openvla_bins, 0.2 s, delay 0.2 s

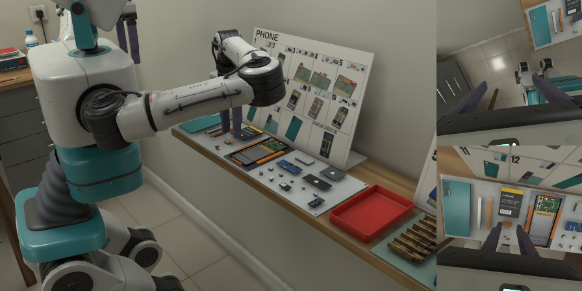R 38 -44 1196, 5 88 47, 60 35 -72, 42. L -284 -291 1313, 4 88 47, 45 40 -79, 128. Base. Camera 569, -4 -88 -47

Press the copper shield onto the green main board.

128 129 129 128 128 128 83 128 128 128 128 128 128 255 128 128 128
